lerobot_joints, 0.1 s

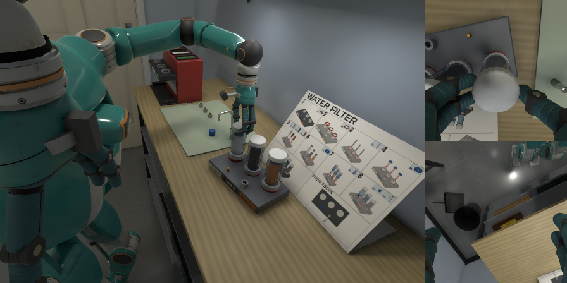R joints 102 109 -51 132 129 -104 -35, 260 -319 350, 0 0 -100, 0 100 0, 126, tips 0 -75 146, 12 74 147, -12 74 147. L joints 92 67 -72 101 -84 88 166, 484 223 169, 0 0 -100, -36 93 0, 45, tips 0 32 145, 12 -30 146, -12 -30 146. Torso joints 467. Base. Camera 398 -478 571, -1 83 -56, 100 4 5
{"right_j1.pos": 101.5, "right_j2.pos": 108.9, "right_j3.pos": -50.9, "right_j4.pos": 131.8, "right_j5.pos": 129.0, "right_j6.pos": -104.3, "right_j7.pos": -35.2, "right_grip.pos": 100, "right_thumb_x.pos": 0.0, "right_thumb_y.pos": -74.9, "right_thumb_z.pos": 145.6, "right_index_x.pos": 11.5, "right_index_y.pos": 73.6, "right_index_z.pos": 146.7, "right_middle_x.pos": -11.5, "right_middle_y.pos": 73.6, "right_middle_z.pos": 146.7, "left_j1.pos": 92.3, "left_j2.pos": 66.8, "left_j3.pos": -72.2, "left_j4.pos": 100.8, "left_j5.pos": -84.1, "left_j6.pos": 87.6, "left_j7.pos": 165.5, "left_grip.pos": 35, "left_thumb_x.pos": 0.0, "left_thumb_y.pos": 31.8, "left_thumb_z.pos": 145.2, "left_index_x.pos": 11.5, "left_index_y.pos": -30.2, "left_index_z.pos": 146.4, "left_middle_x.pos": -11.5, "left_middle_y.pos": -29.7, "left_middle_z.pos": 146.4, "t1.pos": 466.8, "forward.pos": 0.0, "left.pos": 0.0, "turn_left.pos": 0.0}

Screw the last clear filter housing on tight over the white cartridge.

{"right_j1.pos": 101.5, "right_j2.pos": 109.0, "right_j3.pos": -50.9, "right_j4.pos": 131.8, "right_j5.pos": 129.0, "right_j6.pos": -104.3, "right_j7.pos": -35.3, "right_grip.pos": 100, "right_thumb_x.pos": 0.0, "right_thumb_y.pos": -74.9, "right_thumb_z.pos": 145.6, "right_index_x.pos": 11.5, "right_index_y.pos": 73.6, "right_index_z.pos": 146.8, "right_middle_x.pos": -11.5, "right_middle_y.pos": 73.6, "right_middle_z.pos": 146.8, "left_j1.pos": 92.1, "left_j2.pos": 66.8, "left_j3.pos": -72.0, "left_j4.pos": 100.9, "left_j5.pos": -84.4, "left_j6.pos": 87.7, "left_j7.pos": 159.0, "left_grip.pos": 23, "left_thumb_x.pos": 0.0, "left_thumb_y.pos": 6.8, "left_thumb_z.pos": 137.2, "left_index_x.pos": 11.5, "left_index_y.pos": -12.2, "left_index_z.pos": 141.4, "left_middle_x.pos": -11.5, "left_middle_y.pos": -11.7, "left_middle_z.pos": 141.4, "t1.pos": 466.8, "forward.pos": 0.0, "left.pos": 0.0, "turn_left.pos": 0.0}
